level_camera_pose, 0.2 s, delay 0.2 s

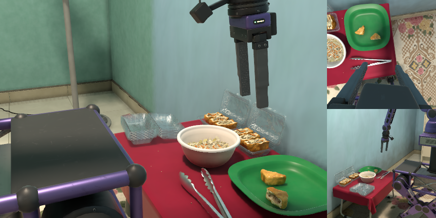R 155 174 563, 14 99 0, 15 -3 -99, 64. Camera 434, 0 33 94, 100 1 0
R539543391514599500515497401064

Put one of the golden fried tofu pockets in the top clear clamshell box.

R545562405529595495489498401061
